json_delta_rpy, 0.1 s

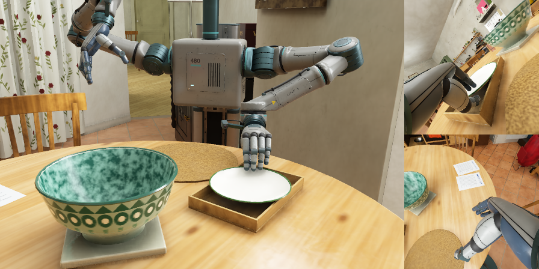R 470 -212 1005, 17 57 -80, 52 -74 -42, 93, tips 15 -10 122, 21 103 119, 4 105 123, -13 105 119, -28 101 98. L 548 207 780, 57 8 -81, -81 -10 -58, 20, tips 15 -30 122, 21 -65 123, 4 -65 123, -12 -66 120, -28 -67 108. Camera 1407 278 1146, -93 -21 -31, -22 97 0

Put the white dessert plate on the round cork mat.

{"left": {"position": {"x": 3.9, "y": 0.7, "z": -1.7}, "grip": 0.22}}
